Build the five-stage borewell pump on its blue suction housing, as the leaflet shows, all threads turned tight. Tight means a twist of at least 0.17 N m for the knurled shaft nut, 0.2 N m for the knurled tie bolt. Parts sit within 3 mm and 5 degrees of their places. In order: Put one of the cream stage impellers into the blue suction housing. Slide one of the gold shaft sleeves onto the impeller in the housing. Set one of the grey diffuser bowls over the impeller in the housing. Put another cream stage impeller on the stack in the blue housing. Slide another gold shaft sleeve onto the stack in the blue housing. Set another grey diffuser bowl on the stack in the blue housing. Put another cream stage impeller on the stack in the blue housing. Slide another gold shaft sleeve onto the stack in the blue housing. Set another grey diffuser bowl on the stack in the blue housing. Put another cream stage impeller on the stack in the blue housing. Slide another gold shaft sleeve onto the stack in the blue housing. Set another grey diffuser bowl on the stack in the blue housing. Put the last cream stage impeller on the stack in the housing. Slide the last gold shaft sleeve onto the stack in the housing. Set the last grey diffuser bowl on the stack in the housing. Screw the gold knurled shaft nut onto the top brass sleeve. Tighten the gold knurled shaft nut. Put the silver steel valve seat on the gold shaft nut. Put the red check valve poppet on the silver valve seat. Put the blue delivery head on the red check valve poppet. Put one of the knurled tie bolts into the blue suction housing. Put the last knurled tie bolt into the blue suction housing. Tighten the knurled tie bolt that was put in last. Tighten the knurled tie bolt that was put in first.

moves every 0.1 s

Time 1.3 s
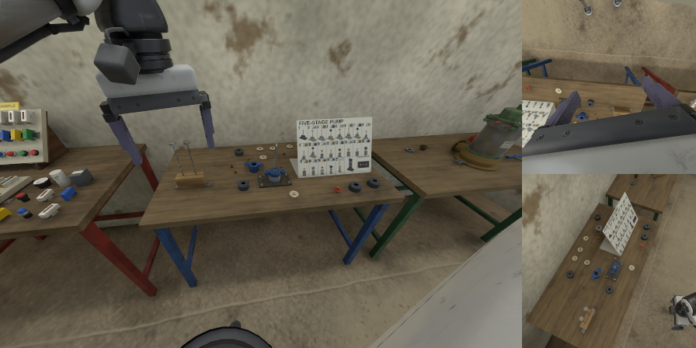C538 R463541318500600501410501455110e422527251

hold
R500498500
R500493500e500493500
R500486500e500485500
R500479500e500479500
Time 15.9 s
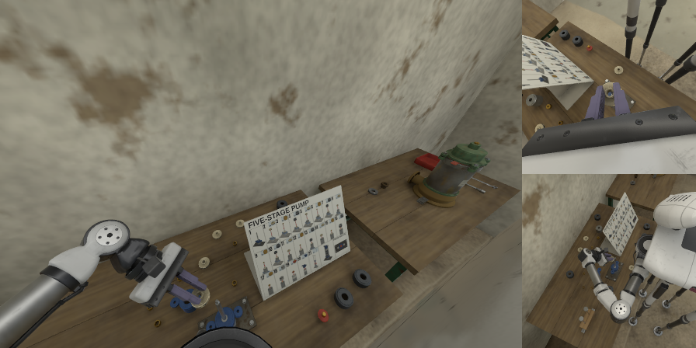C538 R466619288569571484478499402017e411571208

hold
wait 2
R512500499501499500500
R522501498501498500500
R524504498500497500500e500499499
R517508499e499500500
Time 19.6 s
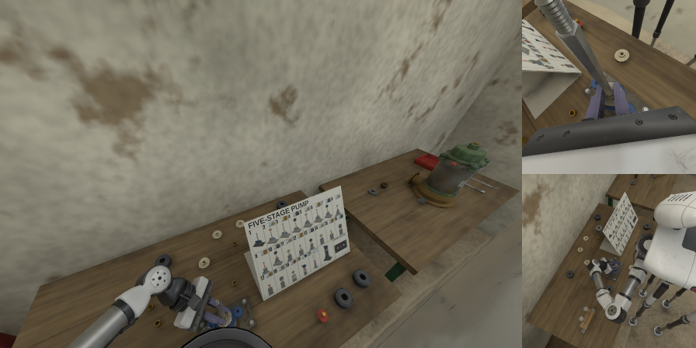C538 R475661287570570487481500402017e409593213

R500500499
hold
hold
R499500501500500500500
hold
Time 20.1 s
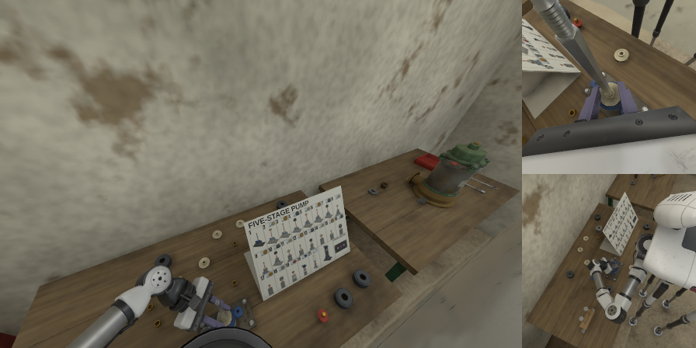C538 R475661287569571487481500402032e409592212

hold
hold
R491492502
R480486505
R469491515500502501500
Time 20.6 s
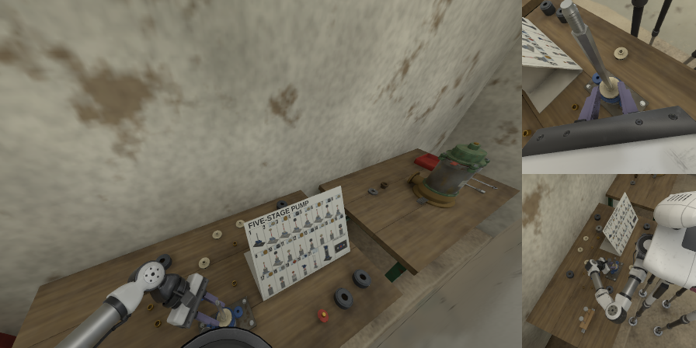C538 R469657289569571487481500402032e409590212

R462501525501505503500
R459507532501507504500
R459508533501508504503
R460509533501510504500
R459511532502511505500
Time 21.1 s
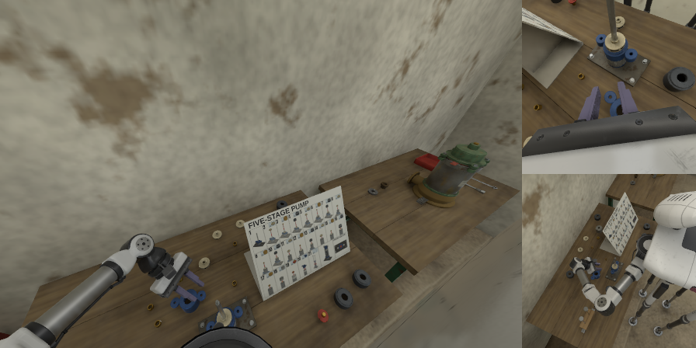C538 R449661305562575478467500405032e405590229

R458514531502511505500
R457516529502511506500
R458519526502512506500e499501540
R461521523502512505500
R470520518502510503500
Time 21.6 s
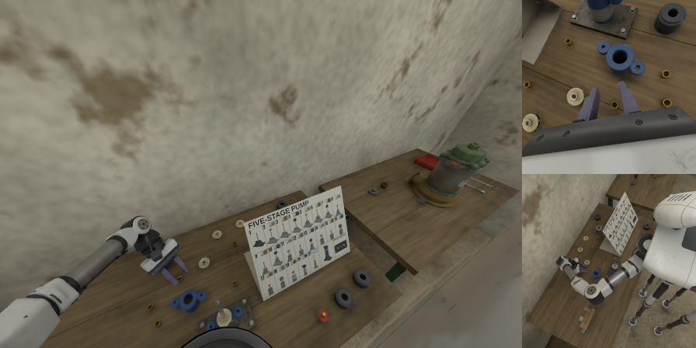C538 R428669318551581470449500414035e403592249

R481516512502508502500
R491510506
R497504502
R499501500500500501500
hold
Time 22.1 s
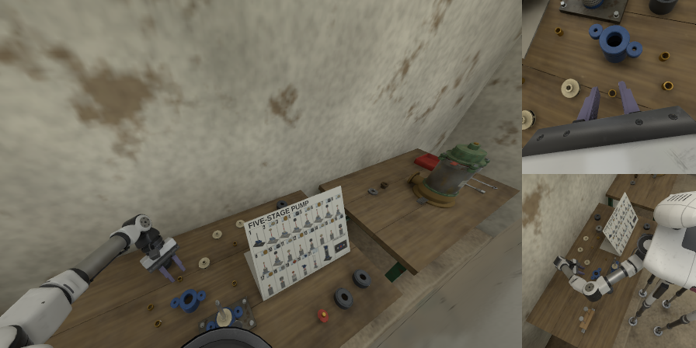C538 R424673320548582468445500417035e404594254

hold
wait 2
R500509499
R500518499
R500522499
R500519499
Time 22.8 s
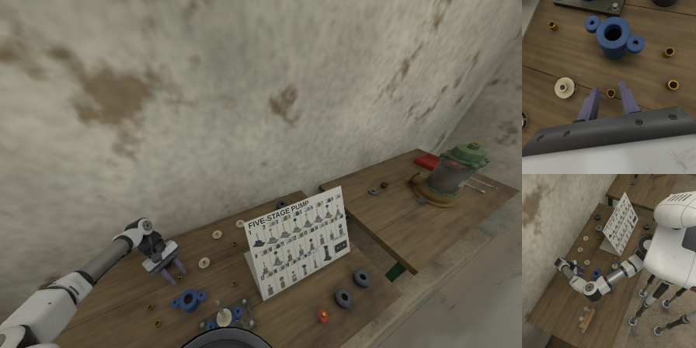C538 R424678320548582468445500417035e404597255

R500511499
R500504500
hold
R500500500500500500465
hold
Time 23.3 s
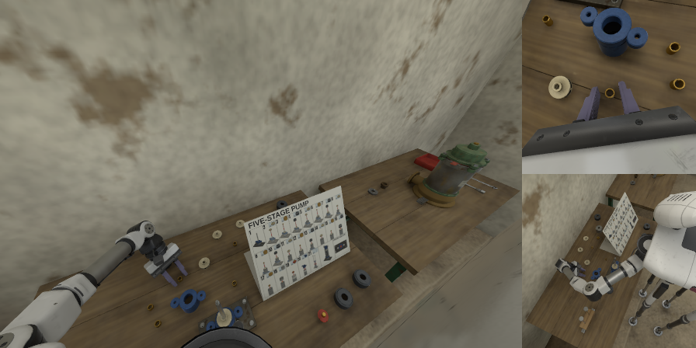C538 R424681320548582468445500417034e405598255

hold
hold
hold
hold
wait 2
R502488498
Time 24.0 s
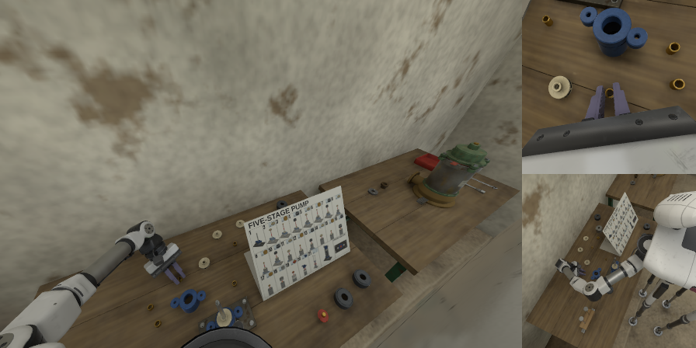C538 R425681320548582468445500417016e405598255

R506475495
R515464487
R525461480
R530459477
R532458478
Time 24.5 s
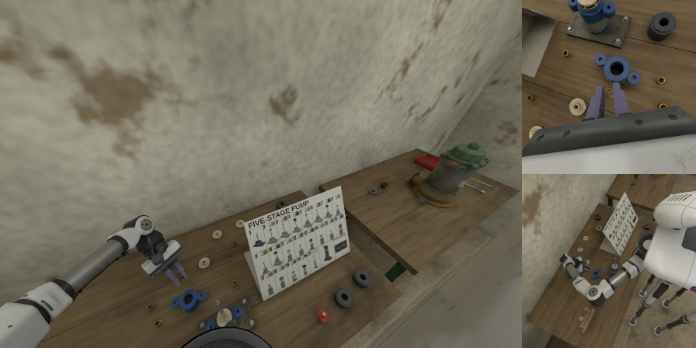C538 R435662312547582469445500417016e403588245

R533458479
R533459479
R533459479
R533458479e503474483
R533459480
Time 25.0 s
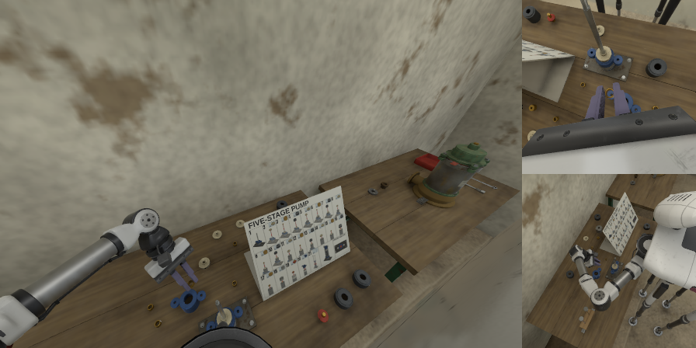C538 R452641301547582468445500417016e404576234

R533459480
R534461479
R533463479
R527471483
R519480488
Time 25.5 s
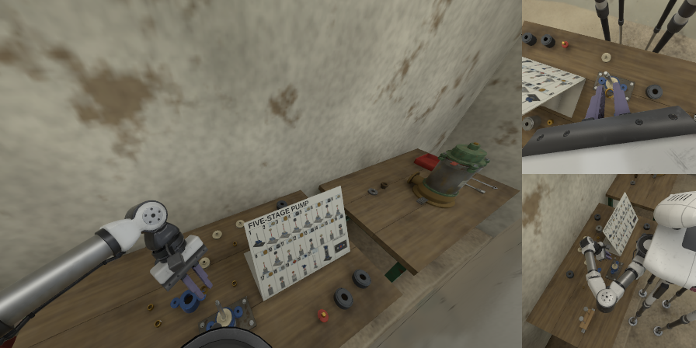C538 R467624291547582468445500417016e406566227

R510490494
hold
hold
hold
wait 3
R510501494
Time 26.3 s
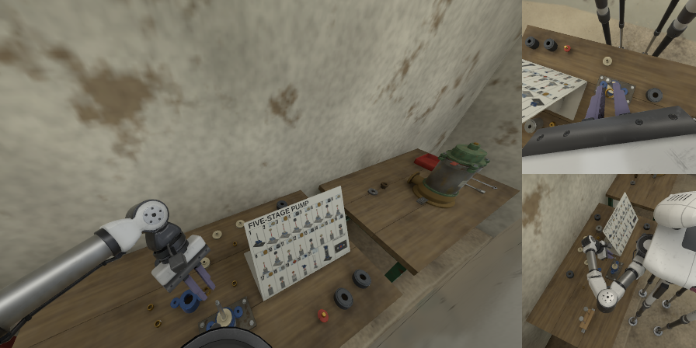C538 R469622290548582468445500417016e406565226

R518502489e501496496
R518506489
R510510493
R504513498
R501514500
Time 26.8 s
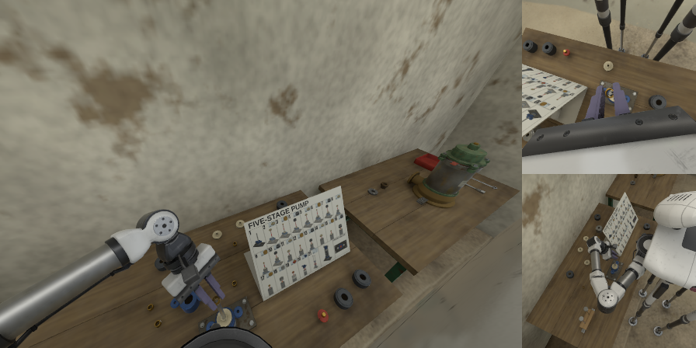C538 R475626286548582468445500417016e406565225

R501518500
R500523500
R500532500
R500540500
R500544500e496519507
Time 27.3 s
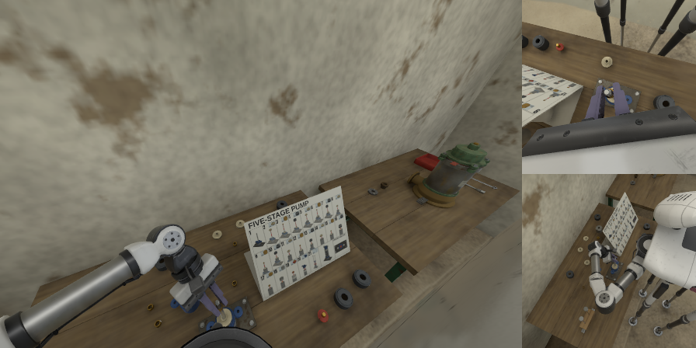C538 R475640287548582468445500417016e405573228

R500544500
R500538500
R500531500
R500521500
R500513500
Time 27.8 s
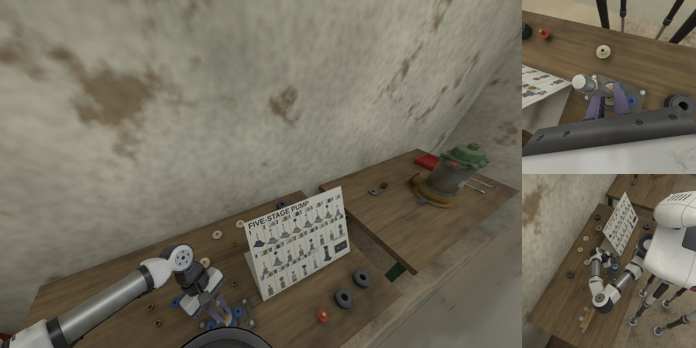C538 R475658287548582468445500417016e404582231

R500506500
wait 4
R500501500
R500500500500500500516
hold
hold
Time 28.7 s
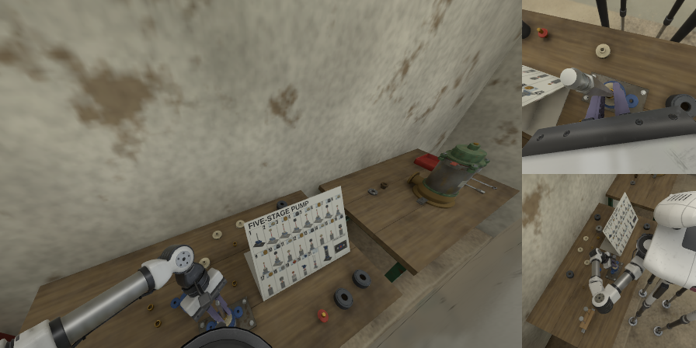C538 R475659287548582468445500417022e404582231

hold
hold
hold
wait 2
R491492506
R481486512500499500500
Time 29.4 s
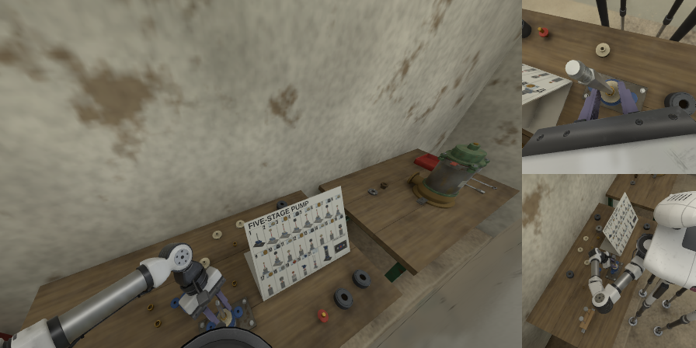C538 R473657288548582468445500417032e404582231

R469491521500496499500
R461502527499492498500
R457509531498487497500
R456510531498485497540
R456509531498485497540
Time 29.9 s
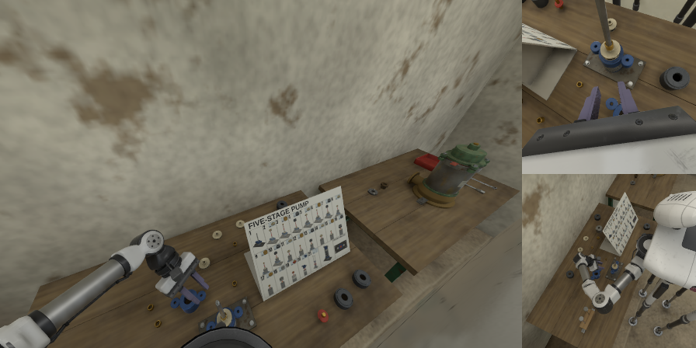C538 R453659302557579476461500408032e404584231

R456508531499486496540
R456509531499487497540
R456509531499488497540
R456509531499490498530
R455509531500491498500
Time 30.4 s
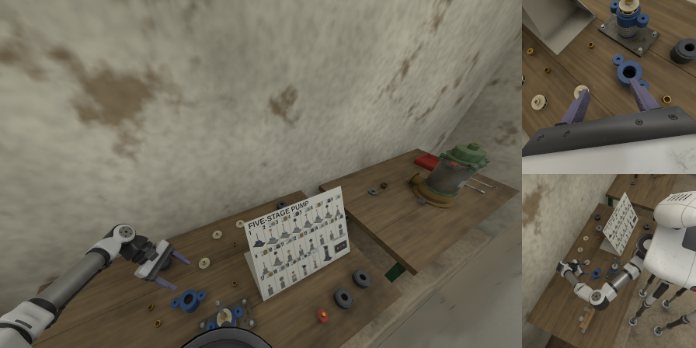C538 R430663318565574487481500402075e403591239

R455509531500492498500
R455509531500493498500
R456509531500494499500
R458510529500495499500
R467508523500497500500
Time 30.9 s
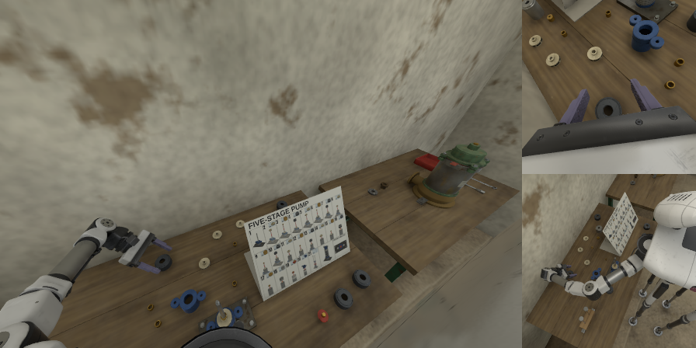C538 R407667333570572495493500400075e405597256

R477506517500498500500
R488503509
hold
hold
hold
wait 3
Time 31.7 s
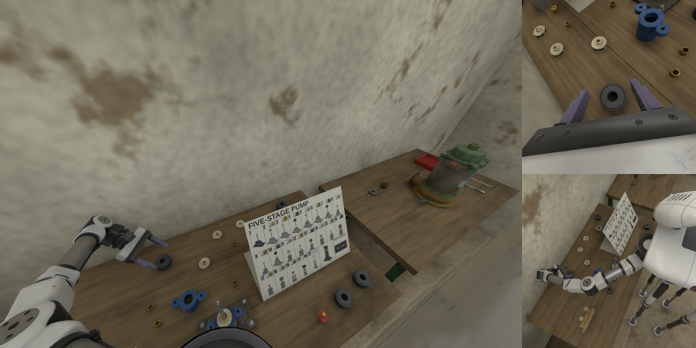C538 R403668336569572496494500400075e406599264

R500508500
R499515500
R500521500
R499521500
R500519500
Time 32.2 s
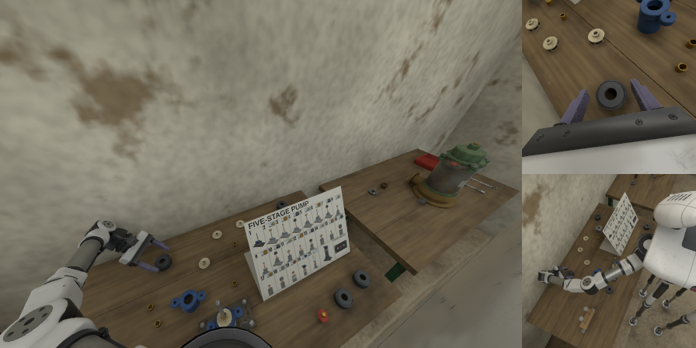C538 R403675336570572496494500400075e408603266

R500515500
R500509500
hold
hold
R500500500500500500460
R500500500500500500460
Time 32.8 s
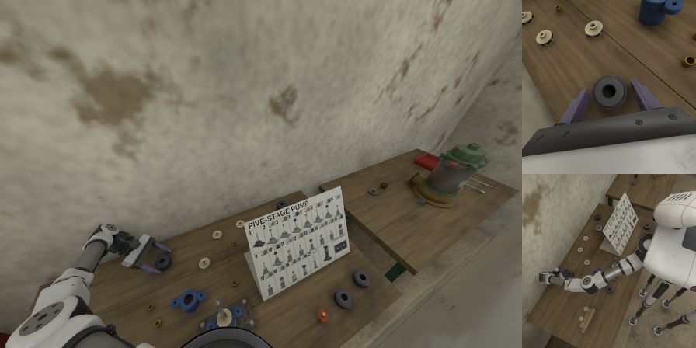C538 R403680336569572496494500400075e409606268

R500500500500500500460
R500500500500500500460
R500500500500500500460
R500500500500500500490
R500500500500500500490
R500500500500500500490
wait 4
R503488497
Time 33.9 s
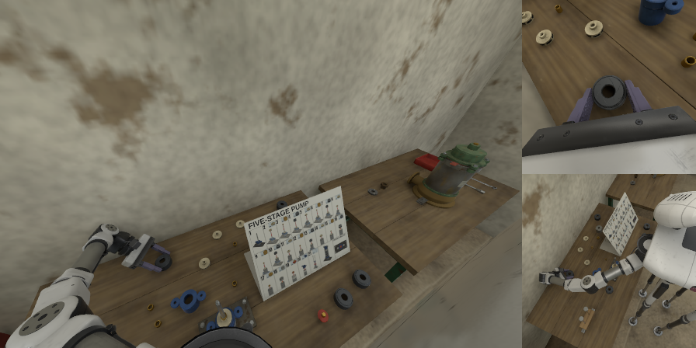C538 R403680336569572496494500400056e409606268

R508475492500501500500e490481480
R518466483500502500500
R528465475500503500500
R534464470500503499500
R536462470500503499500
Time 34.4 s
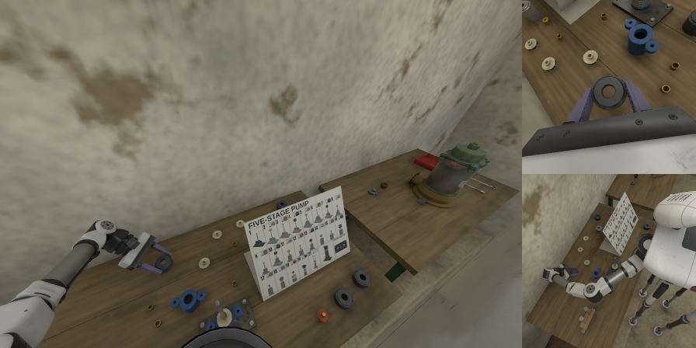C538 R413664327569572493490500400056e404595250

R536462471
R536462472500502499500
R536462472500502499500
R536462473500503499500
R536463473
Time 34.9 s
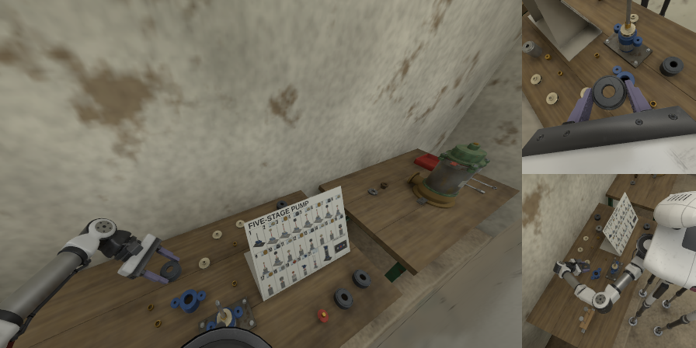C538 R431645312568572491486500401056e404583230

R537463473499503499500e506473472
R538463474
R539464475500503499500
R541465474500503499500
R542468474500504499500
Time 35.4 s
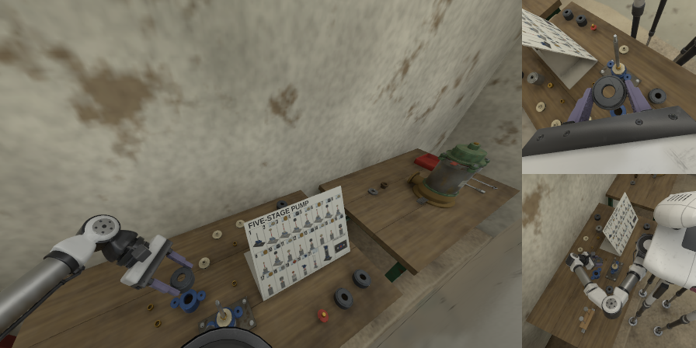C538 R451627299568572487482500402056e408571217

R544474474500504499500e509483481
R544481475500503499500e509485484
R536491479500502499500
R526500485
R514502492500501499500
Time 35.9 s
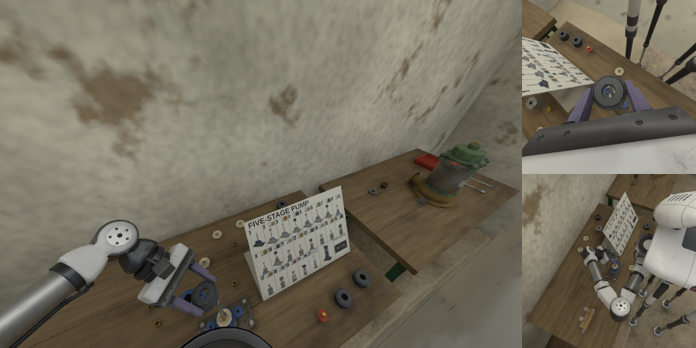C538 R471620287568572484477500403056e412566209

R505501497500501500500
hold
hold
hold
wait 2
R506506502
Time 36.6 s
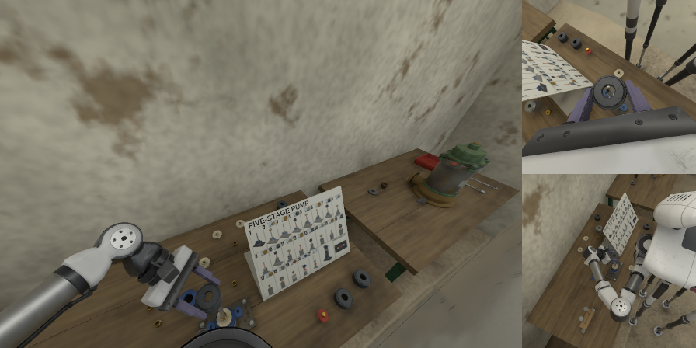C538 R472620286567572484476500403056e412566209

R512514503
R510526502
R504536501
R500541500e495517505
R500542500e495517506
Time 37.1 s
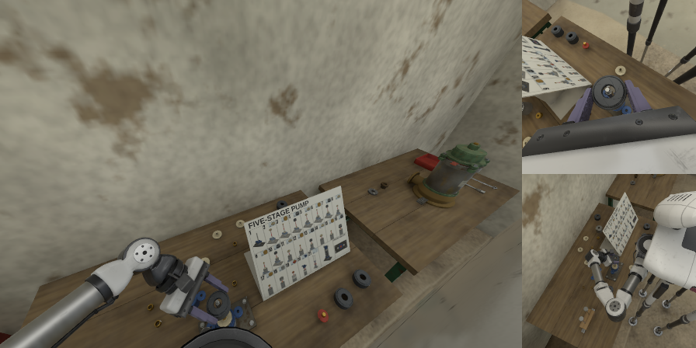C538 R475636287568572483476500403056e409573213

R500542500e496519508
R500543500e496520508
R499541500
R499537500
R500530499
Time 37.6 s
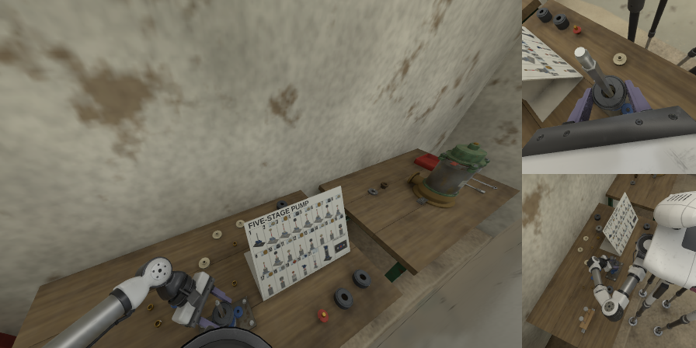C538 R475657287568572483476500403056e407583216

R500520499
R500513500
R500509500
R500505500
R500502500
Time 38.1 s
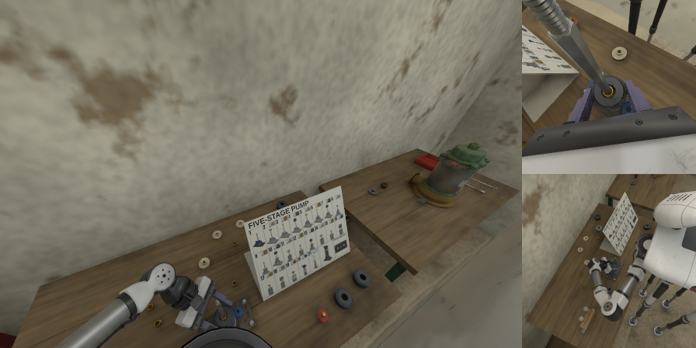C538 R475662287568572484477500403056e407587217

hold
hold
hold
R500500500
hold
hold
hold
R500500500500500500516
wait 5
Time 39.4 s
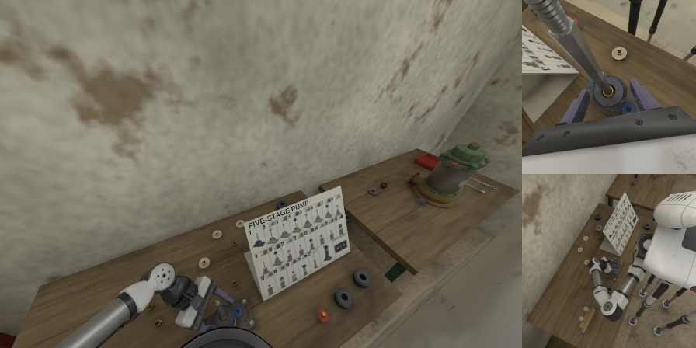C538 R475662287568572484477500403072e407587218

hold
hold
R491493502
R481486506
R470487516500503500500
R465494527500505500500
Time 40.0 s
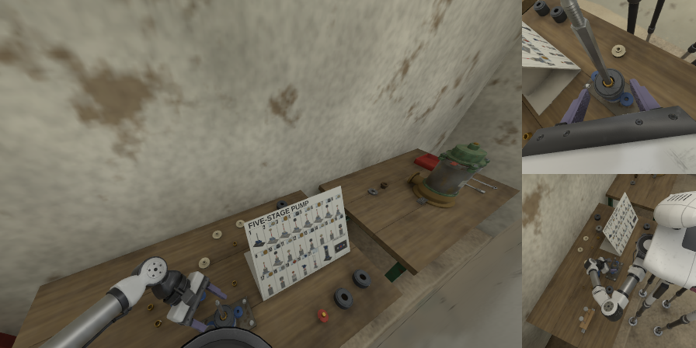C538 R468658290567572483475500403072e407584218

R467502538500507500500
R472507543500507499462
R477511546500507499500
R479513547500507500500
R481515547500507500500
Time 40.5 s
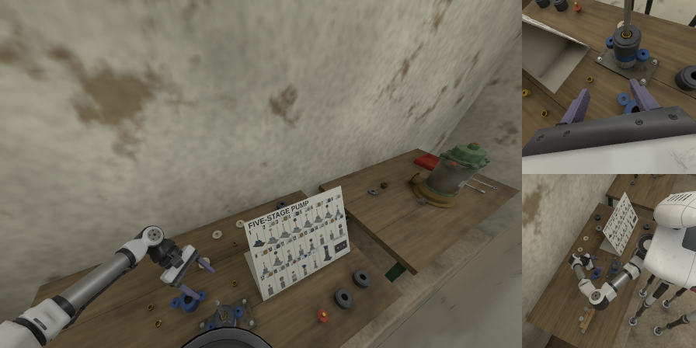C538 R454661311566571474464500407067e403590242

R481517546500508500500
R481520544500507500500
R482521541500506501500
R486518532500505501500
R491513522
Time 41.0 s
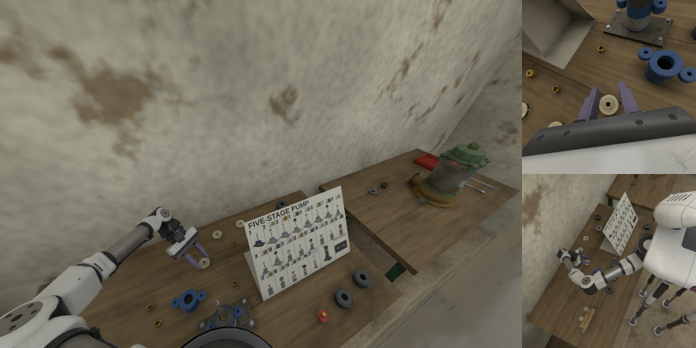C538 R445670332563570466453500412034e407598267

R495507511
R498503504
hold
hold
hold
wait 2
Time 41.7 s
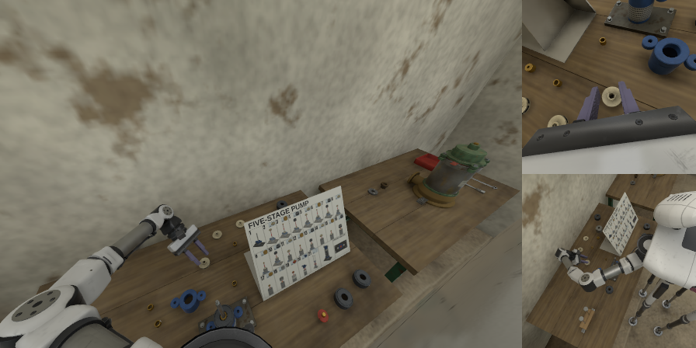C538 R444672335562571466452500412034e408599270

R500508500
R500515500
R501518500e503507505
R500515500
R500510500
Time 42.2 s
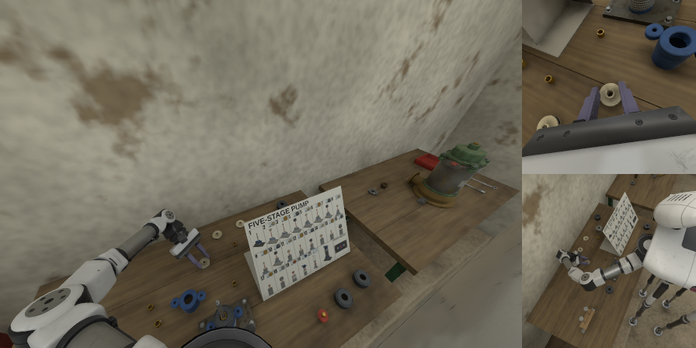C538 R444679335562571466452500412034e409602272

hold
hold
R500500500500500500466
hold
hold
hold
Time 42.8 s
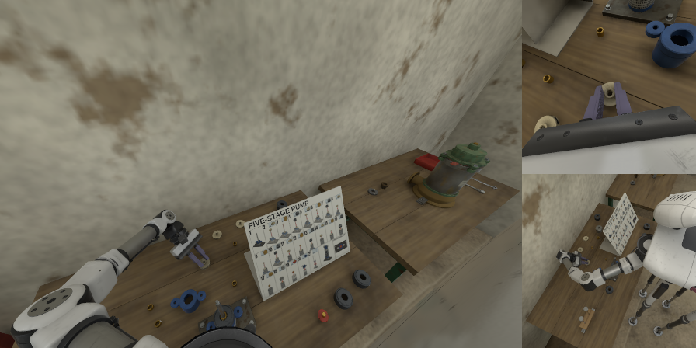C538 R444679335562571466452500412017e409602272

hold
hold
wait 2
R501487498
R503474493500499500500
R507463483500497500500
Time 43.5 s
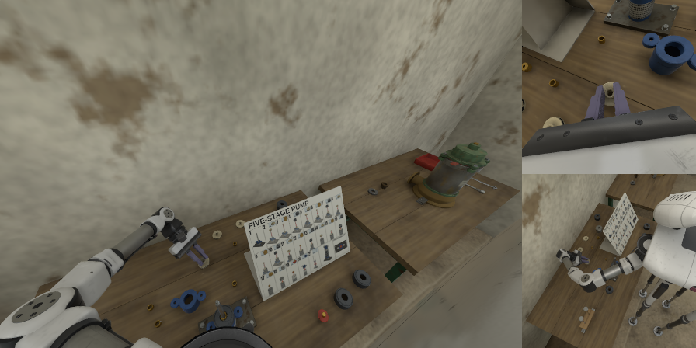C538 R444673333562571467453500412017e408599270

R511459473500495500500
R513457467500494499500
R514457466500493499500
R514458466500492499500e494471453
R514457466500492499500e497470454
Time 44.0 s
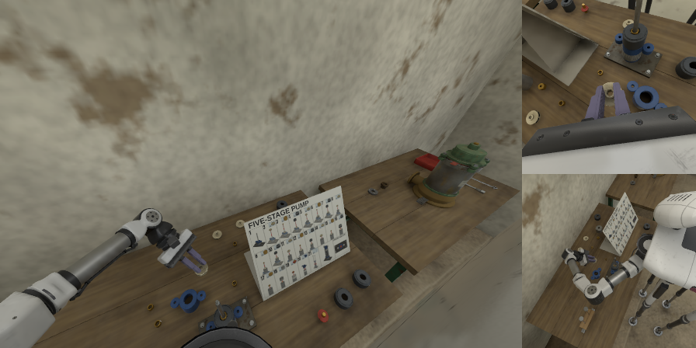C538 R451651317566571475464500407017e403586247

R514457466499492499500
R514457466499492499500
R514458466500491499500
R514459465500491499500
R516460465500491500500
